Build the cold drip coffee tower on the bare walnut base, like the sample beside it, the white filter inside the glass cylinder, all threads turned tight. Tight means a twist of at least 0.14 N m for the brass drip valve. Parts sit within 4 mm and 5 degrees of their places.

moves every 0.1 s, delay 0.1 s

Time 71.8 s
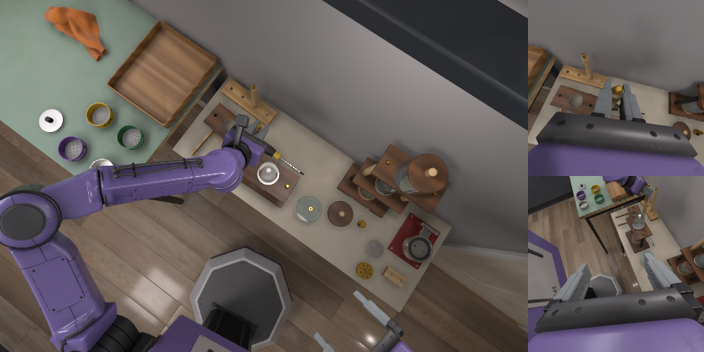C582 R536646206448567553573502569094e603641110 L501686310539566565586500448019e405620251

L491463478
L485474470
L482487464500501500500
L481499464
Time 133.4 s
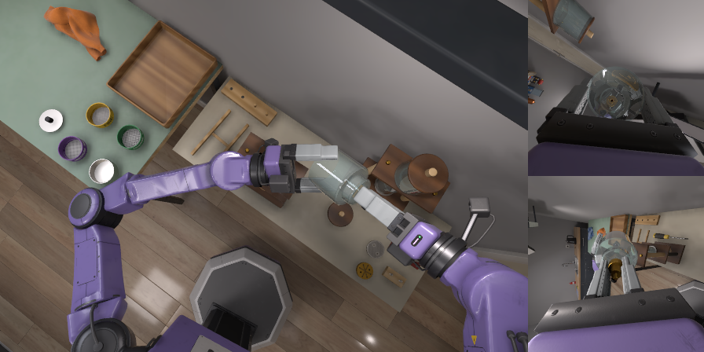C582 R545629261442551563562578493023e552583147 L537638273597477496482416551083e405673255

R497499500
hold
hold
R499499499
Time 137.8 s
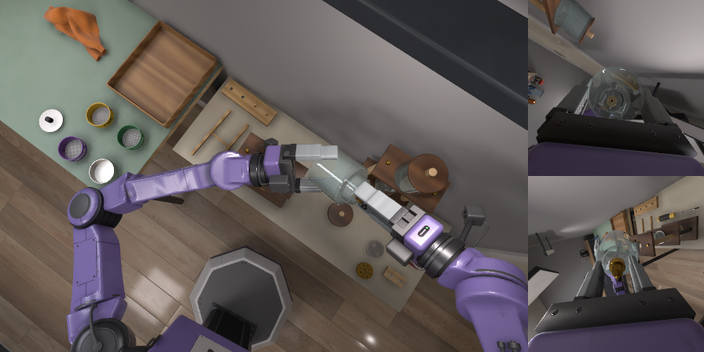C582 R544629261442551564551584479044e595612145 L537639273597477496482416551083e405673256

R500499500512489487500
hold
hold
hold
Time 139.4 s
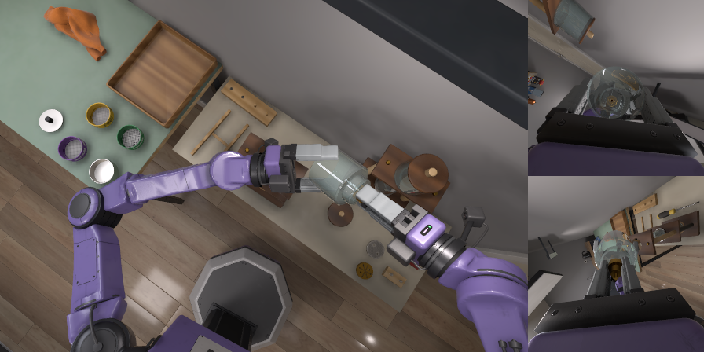C582 R545629261442551564519584450023e593609144 L537639273597477496482416551083e405673256

R500500500461534541500
R500500499461534541500
R500500499461533540500
R500500499461533541500
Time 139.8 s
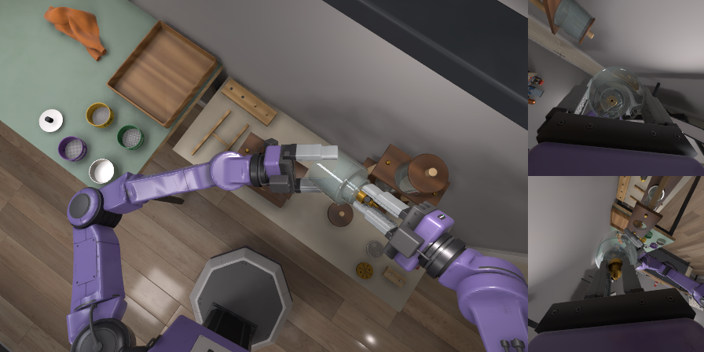C582 R545629261442551564456546423023e588603142 L537639273597477496482416551083e405673256

R500500499461533541500
R500500500460534541500
R500500500460533541500
R500500499461533541500e477481501
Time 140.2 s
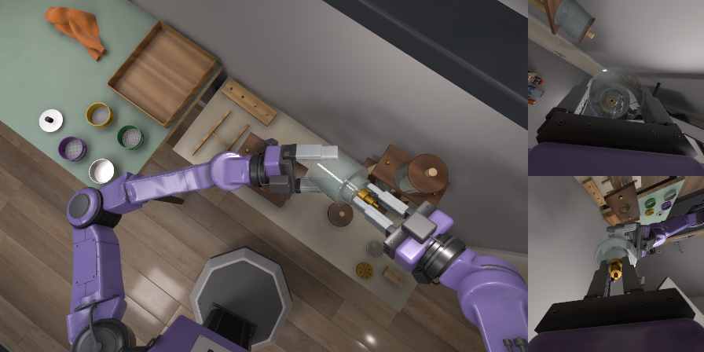C582 R545629261442551563420479444023e582597142 L537639273597477497482416551083e405672256

R500500499461533541500
R500500499461533541500
R500500499461533541500
R500500499461533541500
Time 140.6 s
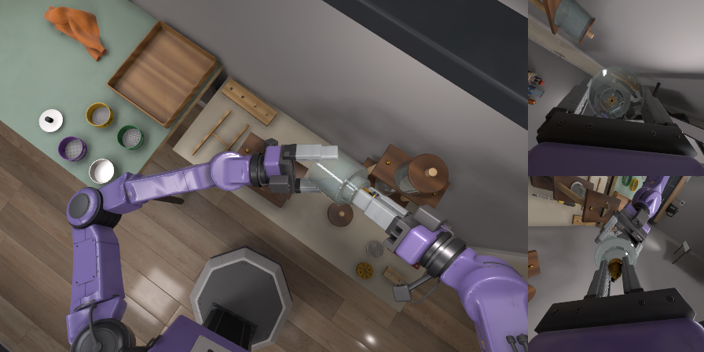C582 R545629261441551563434425499023e574591143 L537639273597477497482416551083e404672256

R500500499461534541500
R499500499461534541500
R499500499461533541500
R500500500461533541500
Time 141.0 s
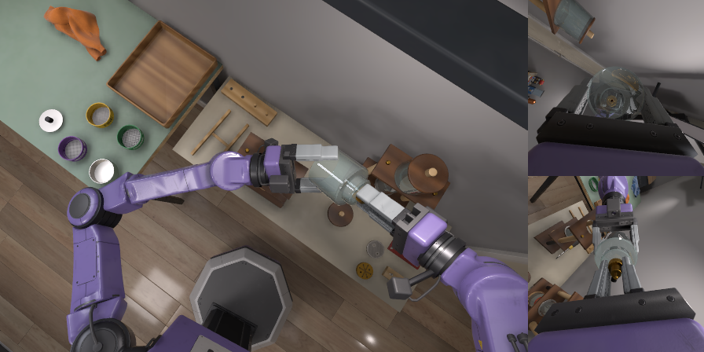C582 R544629261442551563488417555023e568588143 L537639273597477496482416551083e405673256

R500500500463531539500
R500500500474522527500
R500500499486511514500
hold
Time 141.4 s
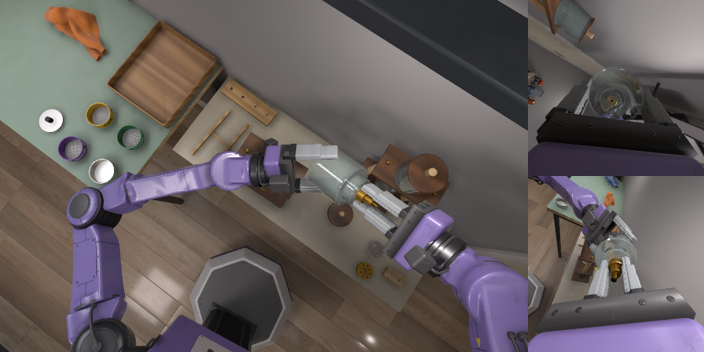C582 R544629261441551563534445576023e564586145 L537639273597477497482416551083e405673256

hold
hold
R500500499492506507500
R500500499485512515500
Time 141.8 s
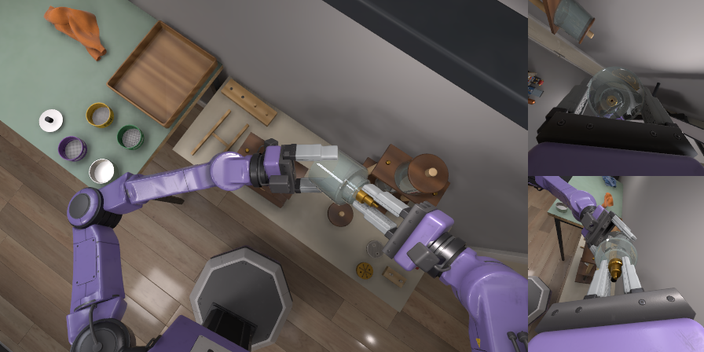C582 R545629261441551563537448577023e563586145 L537639273597477497482416551083e405673256

R500500499479517521500
R499499499478518523500
R500499499478518523500e488496503
R500500499478518523500
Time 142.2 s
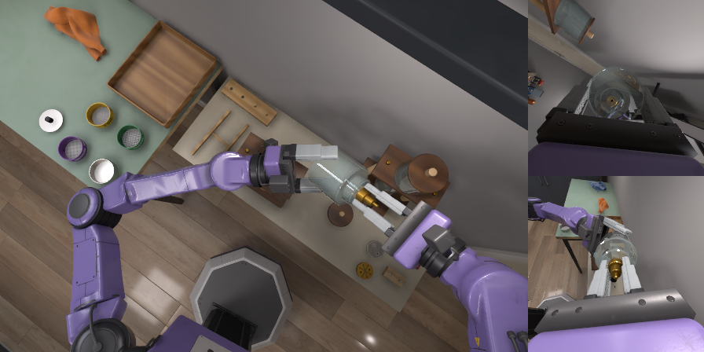C582 R545629261441551563564481574023e560585145 L537638273597477497482416551083e404672256

R500500499478518523500
R500500499478518523500
R500500499478518523500
R500499499478518523500
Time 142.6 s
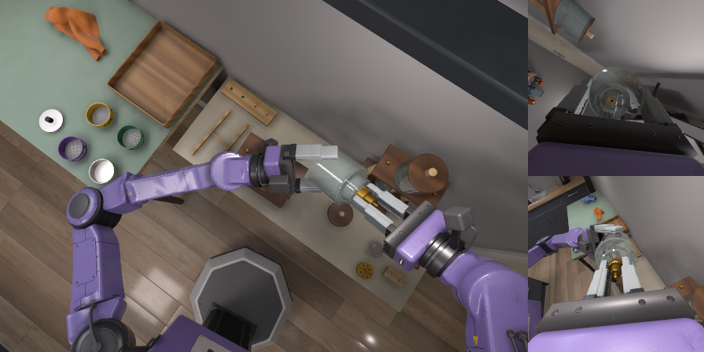C582 R545629261441550563579519558023e557584146 L537639273597477497482416551083e404672256

R500499499478518523500
R500499499478518523500
R500499499478518523500
R500499499479518523500
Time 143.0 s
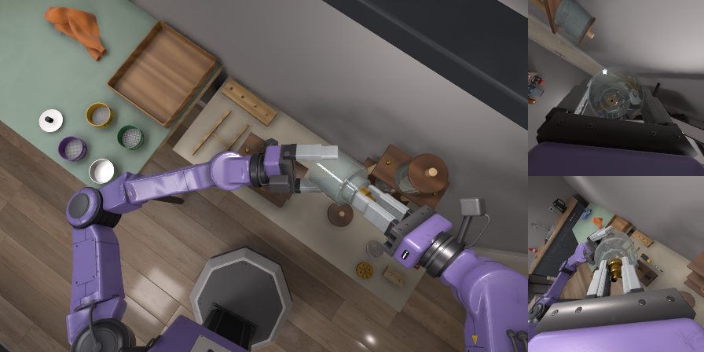C582 R544629261441551563579553530023e555583147 L537639273597478496483416552083e404672256

R500499499483515519500
R500500499504496495500 L500500500500500500500
R500500500510491489500
hold
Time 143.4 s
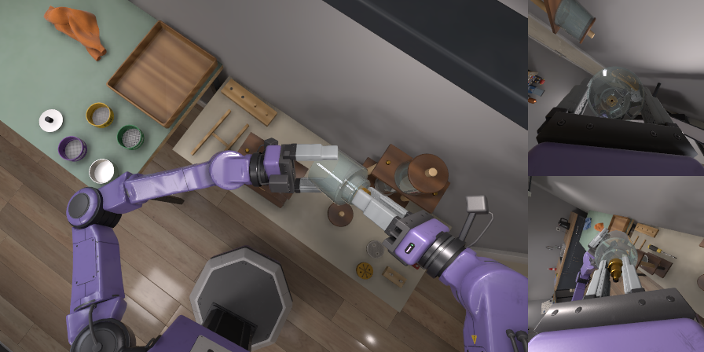C582 R544629261441551563578558526024e555583147 L537639273597478496483416552083e405672256

hold
hold
R499499499498502502500
R499499499497503504500
R500499499497503504500
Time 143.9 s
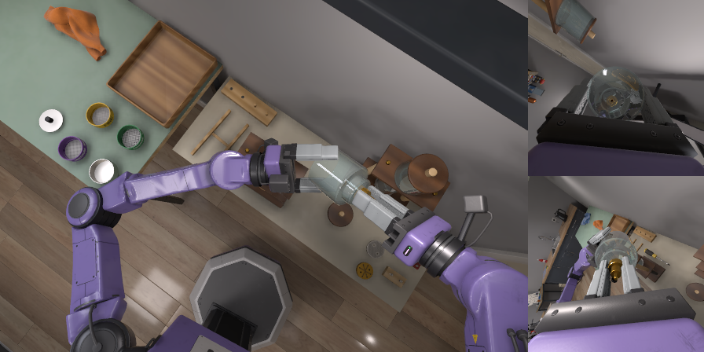C582 R545629261442551563578557526023e555583147 L537639273598478495484416553083e404672256

hold
hold
hold
hold
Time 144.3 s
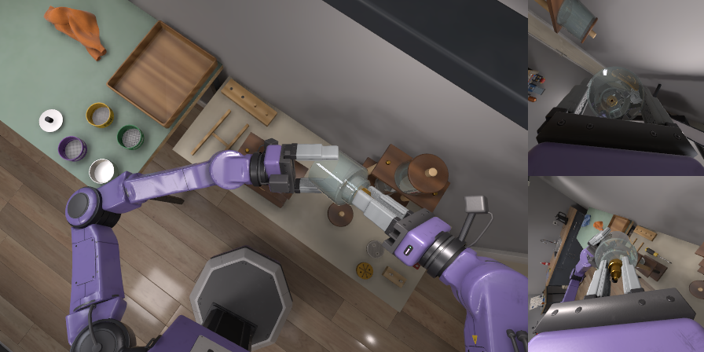C582 R545629261441551563577559524024e555583147 L537639273598479495484416553083e404671256

R499499499499501501520
hold
hold
hold
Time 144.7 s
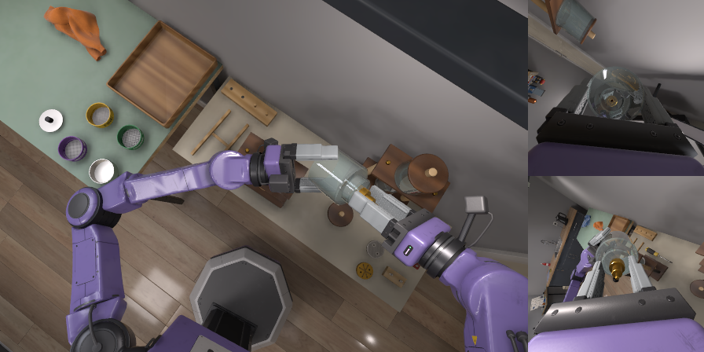C582 R544629261442551563577560523044e555583147 L537639273597478496483416552083e404672256

R500500500
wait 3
R507494491
R515487483500499500500e529506477
R524480474501498499500e553516464
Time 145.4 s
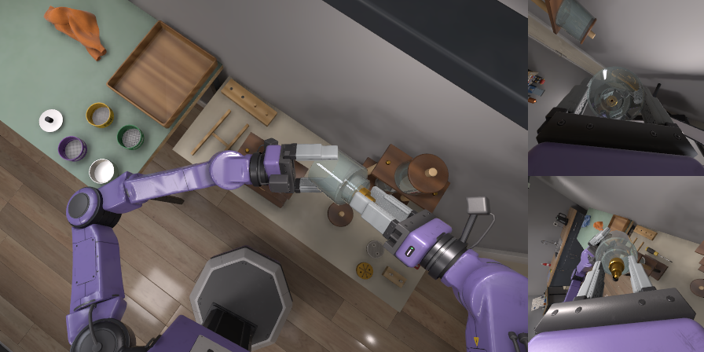C582 R546628259441551563577560523044e557583144 L537639274597478496483416552083e404672256

R530478471504497497500e566527460 L501499498501500500500
R538480470509493491500e558531463 L500500499504500503500
R541483472514489485500e547531469 L497501500509500507500e493484502
R543484472517485481500e539531474 L491502503515501511500
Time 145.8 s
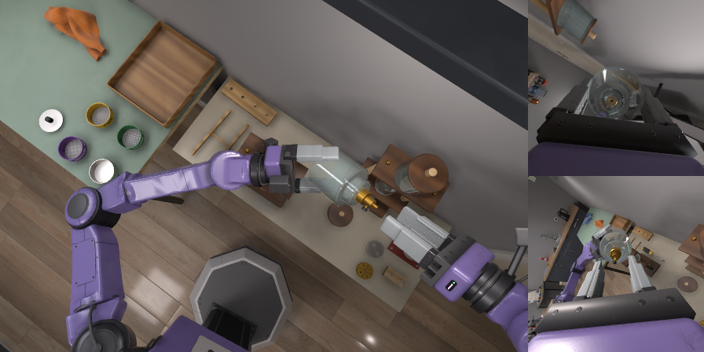C582 R559620248441550563579550534044e578593130 L537639273598482495486413548083e403669256

R543483471518484480500e533531477 L488503503519501515500
R545482469518484480500e529530480 L487504505522501518500
R547483468518484480500e523527483 L487504505524501519500
R546484469518484481500e520525487 L487505505525502519500
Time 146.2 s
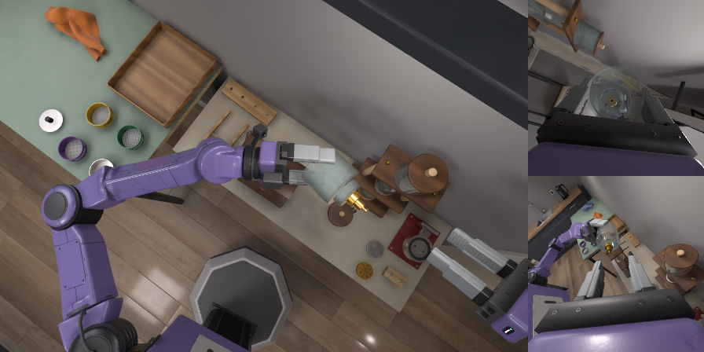C582 R574614238441550563579520557044e589604122 L532641275600504491506403523083e399656257

R542485472516485482500e518525492 L486505506525502519500
R533487478513488485500e516523496 L485505507524502519500e494466496
R524491484510491489500e513519499 L484505508524501520500e496468495
R514495490506495493500e508511500 L484504508525501520500
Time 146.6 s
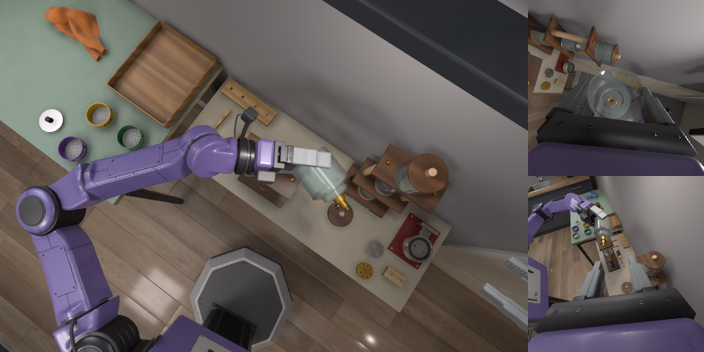C582 R587610229441551563571495570044e595612120 L527643277595530494530405492083e397644255

Re504505501 L484503507525501520500
R501499499500499499500 L484502507525501519500
L483502507524502519500
L483504509524502519500
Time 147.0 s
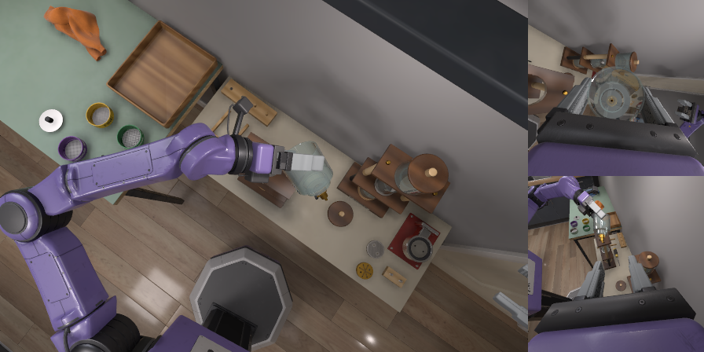C582 R589609228441551563569491572044e596613120 L522644280585552506551422464083e397635254

L484506510525502519500
L484508509525501519500
L484507508525501519500
L483506506525501520500
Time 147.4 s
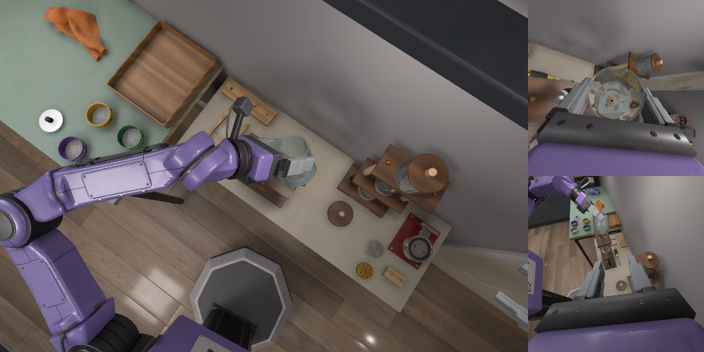C582 R589609228441551563569491572044e596613120 L516647283571567524565451442083e397628252

L483504504524502520500
L482503502524502519500
L483505500522502517500
L487512499517501513500
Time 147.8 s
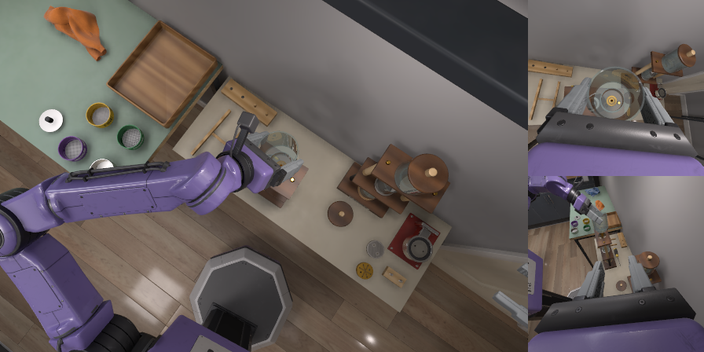C582 R589609228441551563569491572044e596613120 L510649285555571543572486432083e397622249

L491521498511501509500
L496528499506501505500
L498529499
L499521499
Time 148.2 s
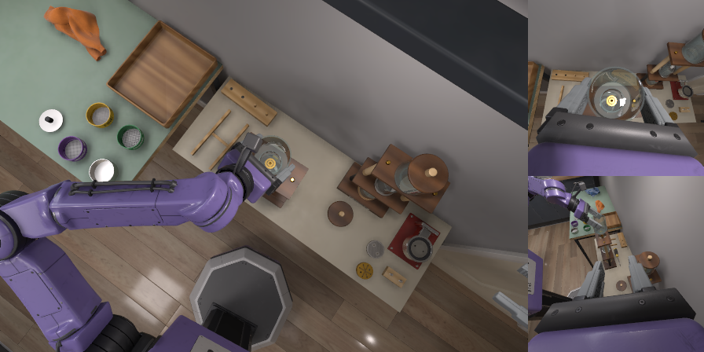C582 R589609228441551563569491572044e596613120 L507657285550571550571500430083e397622249

L500510499500500500500
L500502499
hold
hold
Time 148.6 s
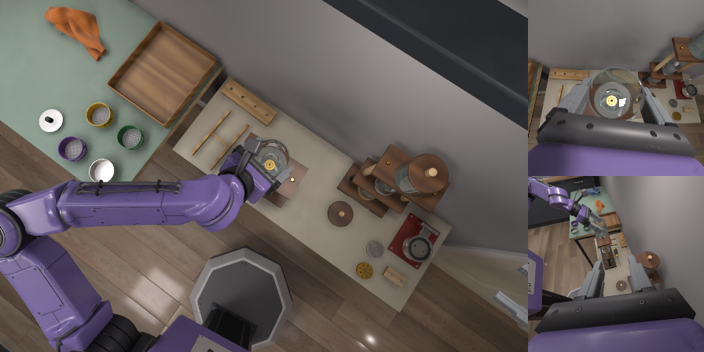C582 R589609228441551563569491572044e596613120 L507660284550571550572500430083e397623249

hold
hold
hold
L499498499
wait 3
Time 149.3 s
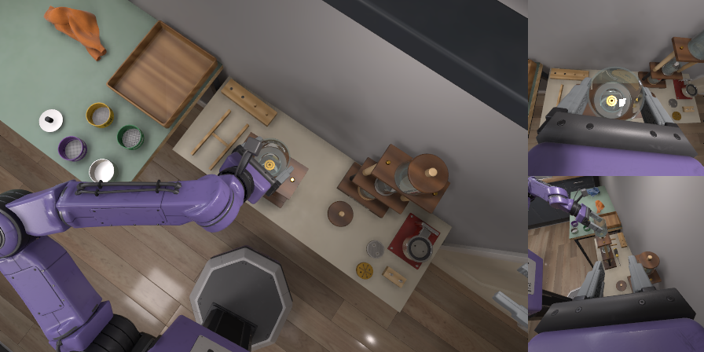C582 R589609228441551563569491572044e596613120 L507660284550571550571500430083e396623249

L500500500
L500501500
L500503500500500499500
L499505500
L499506499
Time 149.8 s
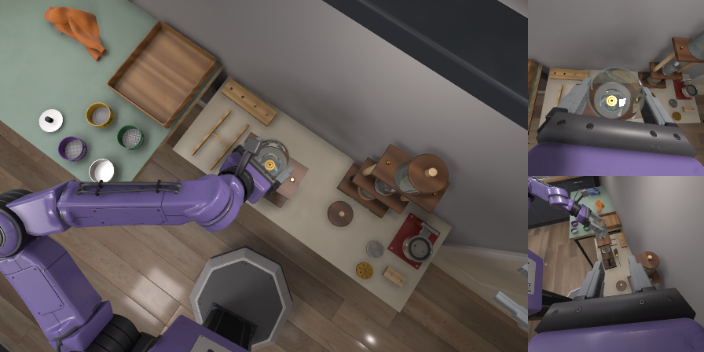C582 R589609228441551563569491572044e596613120 L507661285550570550572499430083e396624249

L499506499
L500506499
L500506500
L500505500
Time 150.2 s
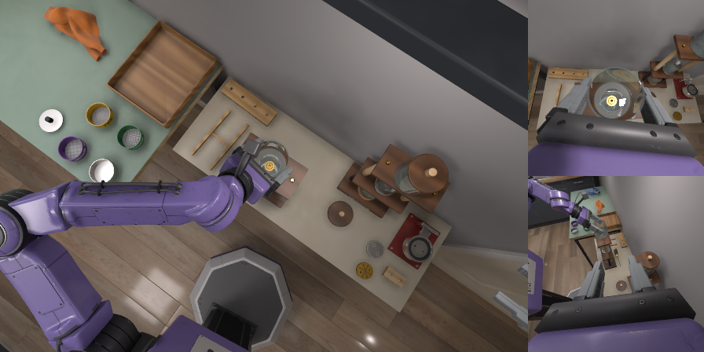C582 R589609228441551563569491572044e595613120 L507663284550570550571499430083e396624250

L500505500
L499506500
L499506499
L500506499
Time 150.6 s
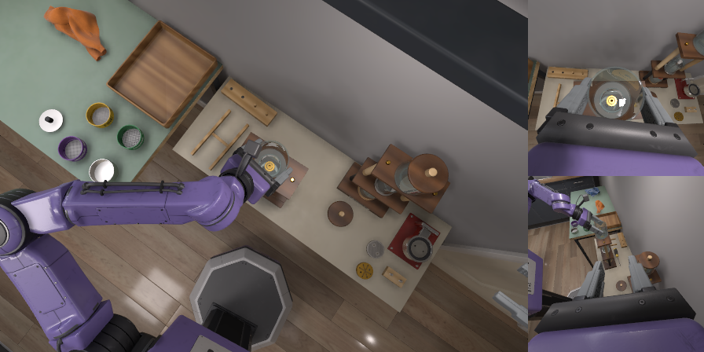C582 R589609228441551563569491572044e595613120 L507666285550570550572499430083e396625250

hold
hold
hold
R500500500
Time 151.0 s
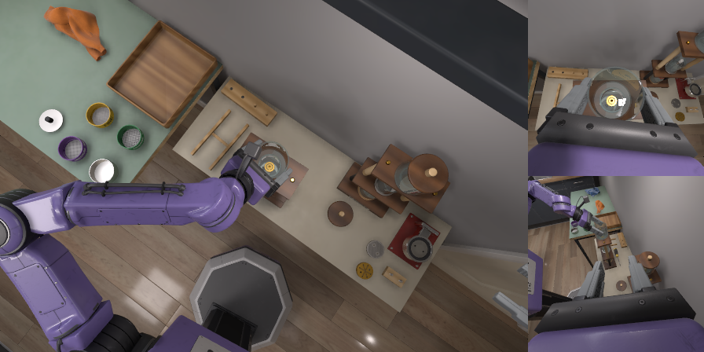C582 R589609228441551563569491572044e596613120 L507666284550570551571500430083e396625250

hold
L500502500499500500511
hold
L500501500
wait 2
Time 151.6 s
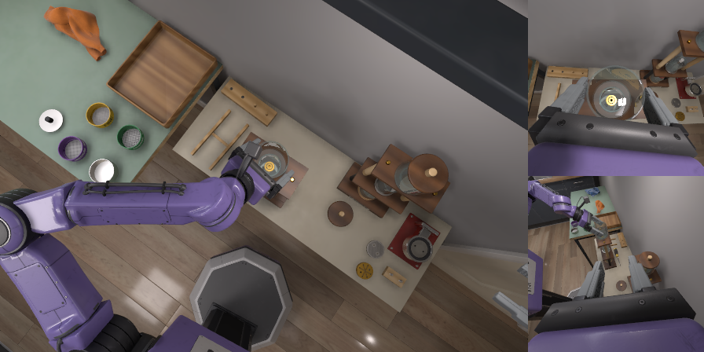C582 R589609228441551563569491572044e596613120 L507667284550571550571499430094e396625250

hold
L493490494
L487480488
L482472482
L481473480500502500500
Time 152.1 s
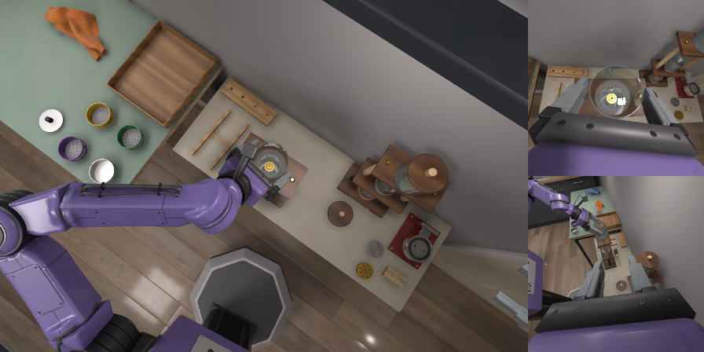C582 R589609228441551563569491572044e596613120 L505662282550570550572499430094e392624248

L482484480500507499500
L483498481501513499500
L484512481501518499500
L485519481501521499500
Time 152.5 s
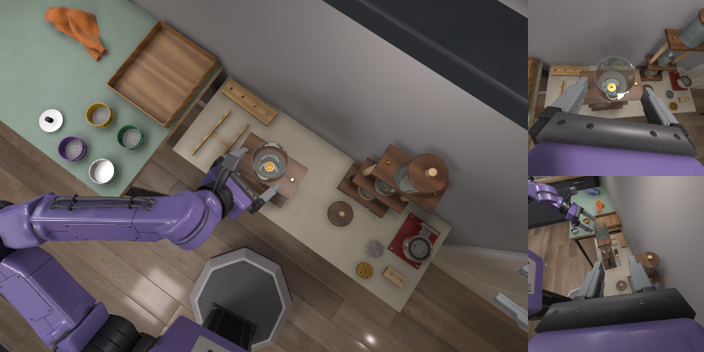C582 R589609228441551563569491572044e596613120 L498658275556569546564499423094e383629244

L487523479501522499500
L490524477501523499500
L494527475501523499500
L498530474500523499500
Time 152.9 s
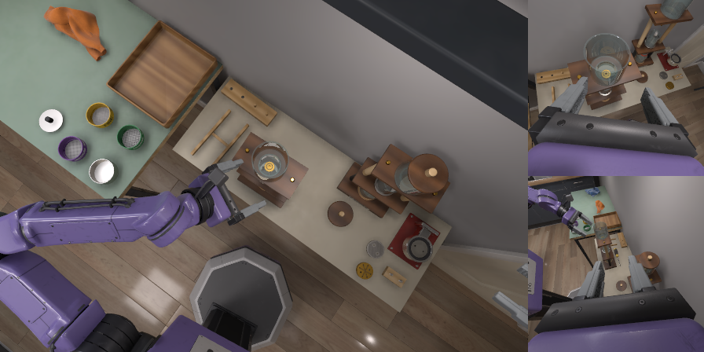C582 R589609228441551563569491572044e596613120 L494666267567568530541500409094e374639239

L504534471500523498500
L511539470500523498500
L522543471501519498500
L533547475501514499500
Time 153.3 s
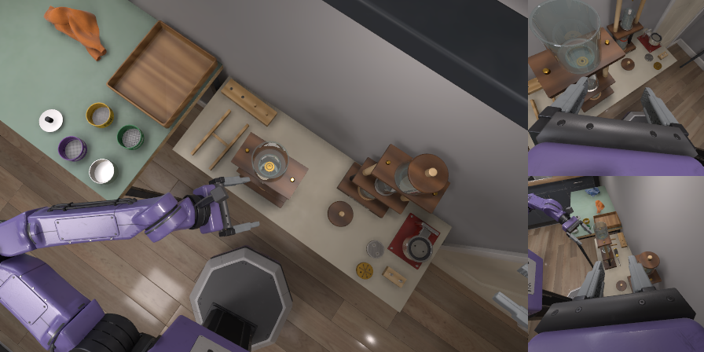C582 R589609228441551563569491572044e596613120 L496678257574567511514500401094e373643239

L543547483500506500500
L549545491500499500500e555494540
L552544497500494501500e562501540
L554542499500491500500
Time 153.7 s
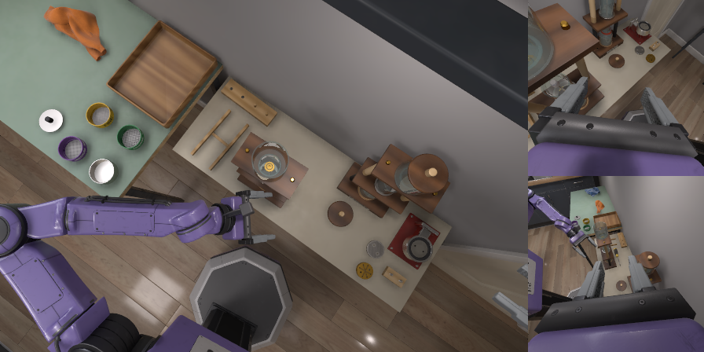C582 R589609228441551563569491572044e596613120 L510695252574567506508501400094e390641252

L553542499500489500500
L553543498500489499500
L551544497500489499500
L550546497500489499500
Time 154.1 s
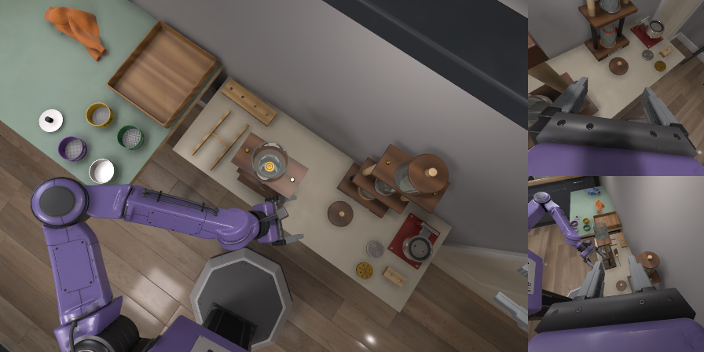C582 R589609228441551563569491572044e596613120 L529710251573567514519500402094e414649261

L548546498500489499500
L548547500500489499500
L547546502500489499500
L546545503500489500500
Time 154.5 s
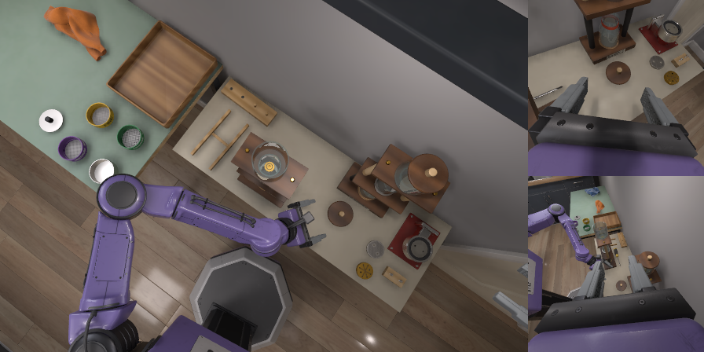C582 R589609228441551563569491572044e596613120 L546727250570567522530500405094e434663260

L540538503500490500500
L531529503500492500500
L518516502
L508506502501497499500
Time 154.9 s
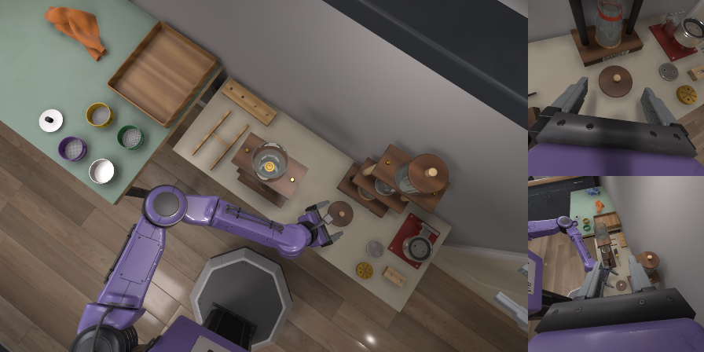C582 R589609228441551563569491572044e596613120 L559741251567568529540500408094e448672255

hold
hold
hold
hold
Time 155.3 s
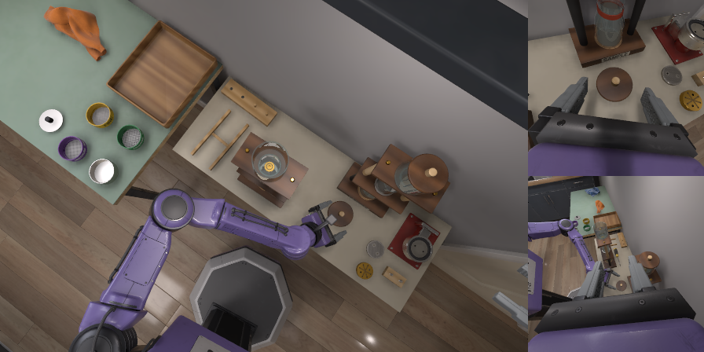C582 R589609228441551563569491572044e596613120 L560741251567567531541500409094e448672255

hold
L500500500
L500500501
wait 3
L507506502500500500460
L513512505499500500460
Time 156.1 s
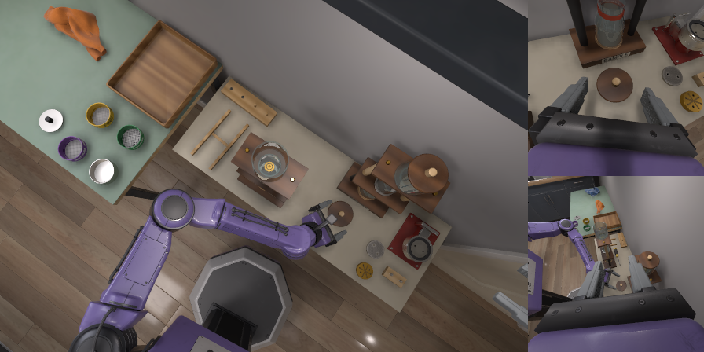C582 R589609228441551563569491572044e596613120 L560741251567567531541500409094e449673255

L519518507499500500460
L520519509
L518518508
L515515507500500500476
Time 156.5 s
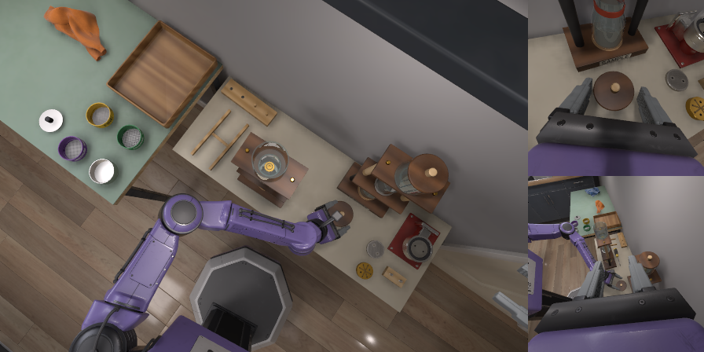C582 R589609228441551563569491572044e596613120 L567747254567568530541499409054e455677251

L509510504
hold
hold
hold
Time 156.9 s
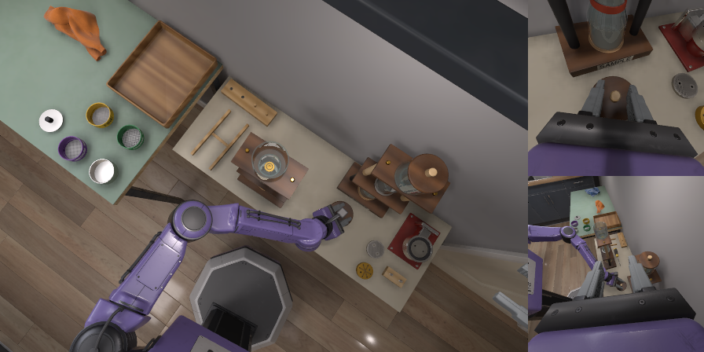C582 R589609228441551563569491572044e596613120 L570751255567568530541500409040e458678249

hold
hold
L500500500500500500460
hold
hold
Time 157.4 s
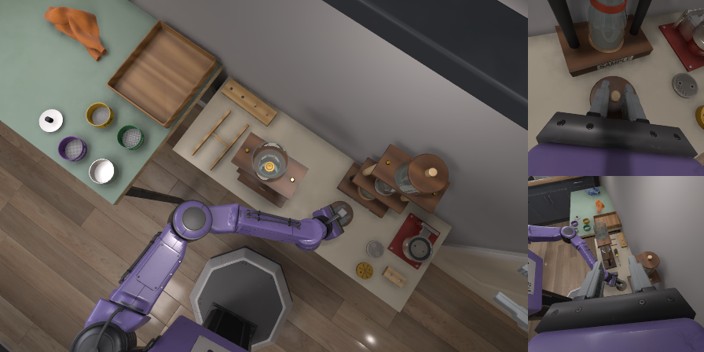C582 R589609228441551563569491572044e596613120 L570751255567568530541500409017e458678249

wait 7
L499489500500499500500
L497476502
L491460507500496500500
L484451512500493500500
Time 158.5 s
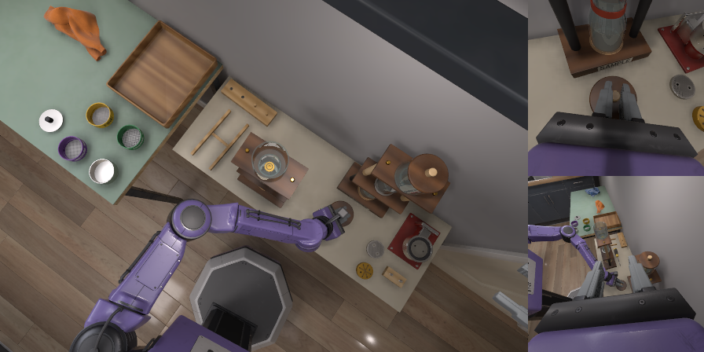C582 R589609228441551563569491572044e596613120 L569746256567568531542499409017e456674251

L477445516500490500500
L474443518500489500500
L473442519500489500500
L473442518500490500500
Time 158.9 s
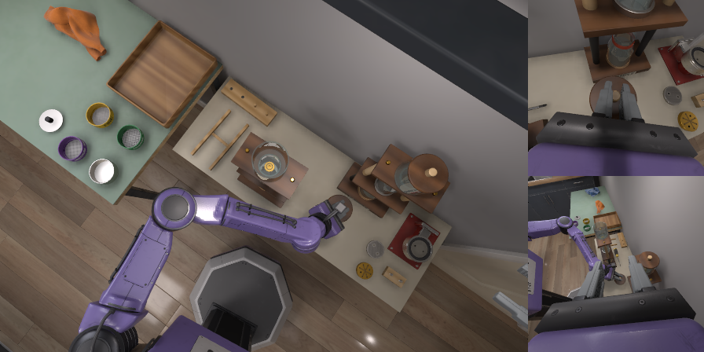C582 R589609228441551563569491572044e596613120 L562727261563567538552499415017e448662258

L474441516500490500500e478467509
L476440513500490500500
L478439510500489501500
L479438508500490501500
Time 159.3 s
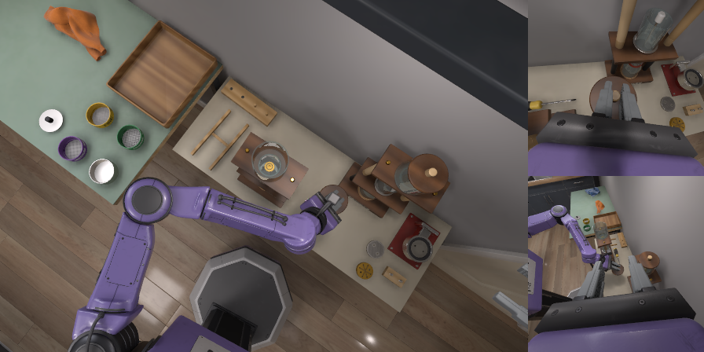C582 R589609228441551563569491572044e596613120 L553706266558567546562499422017e440650260

L480438506500491501500
L480437505500492500500
L480437505500494500500
L480437505500496500500
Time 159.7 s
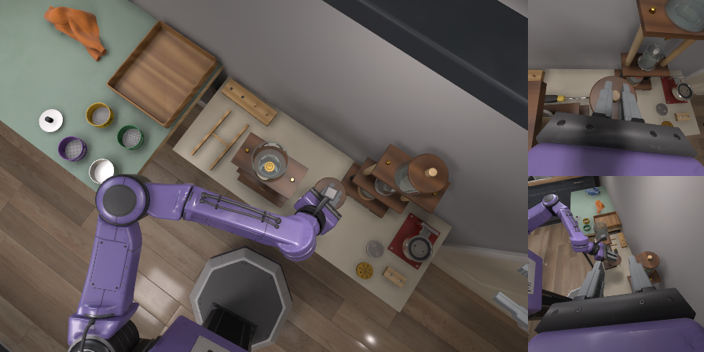C582 R589609228441551563569491572044e596613120 L545685268553568552570500429017e434637260

L479438507
L478439508
L476441510500499500500
L472445512
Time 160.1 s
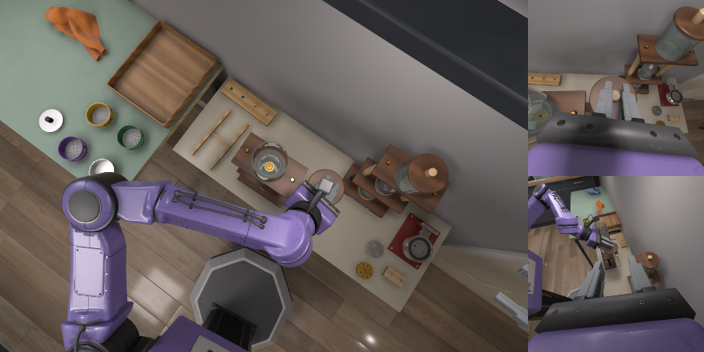C582 R589609228441551563569491572044e596613120 L538663271551568553572500430017e426627258

L466454515500499500500
L460465517500498500500
L452479521500497500500e458504494
L447489523500496500500
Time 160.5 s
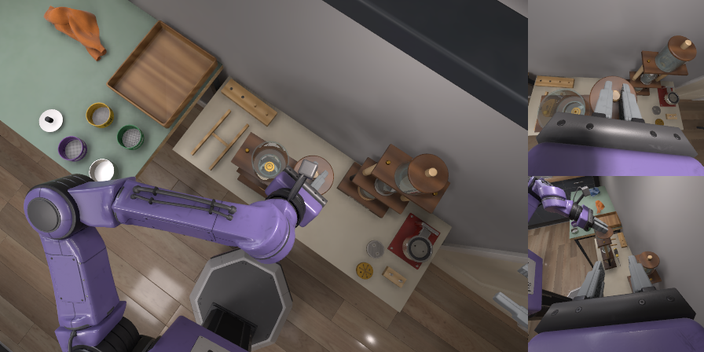C582 R589609228441551563569491572044e596613120 L526648276551567554573500432017e413624256

L450499523500496500500
L458506519
L473515511500498501500
L487520505
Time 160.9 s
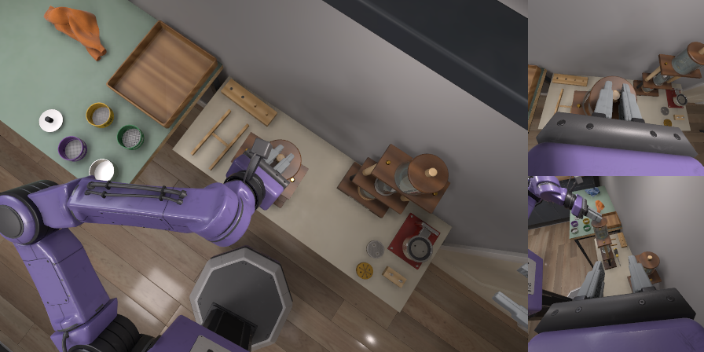C582 R588609228441551563569491572044e596613120 L509647284549567556576499434017e400629253

L496516501
hold
L500502500
hold
